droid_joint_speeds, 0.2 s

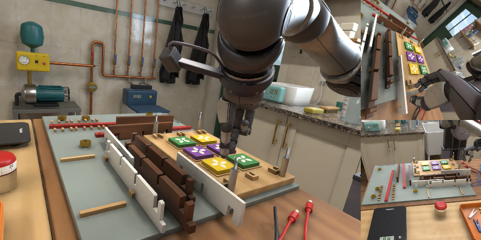R joints 113 5 43 49 131 113 -11, 535 -118 133, 0 0 -100, -79 -61 0, 17, tips 12 24 105, 20 54 105, 5 54 105, -9 34 56. Torso joints 755. Base. Camera 801 133 261, -55 -80 -25, -83 54 12

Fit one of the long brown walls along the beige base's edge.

[0.00, 0.00, 0.00, 0.00, 0.00, 0.00, 0.00, 0.54, 0.001, -0.071, 0.010, 0.000, 0.081, 0.011, 0.000, 0.055, 0.015, 0.000, -0.005, 0.055, 0.000, 0.000, 0.000, 0.00]
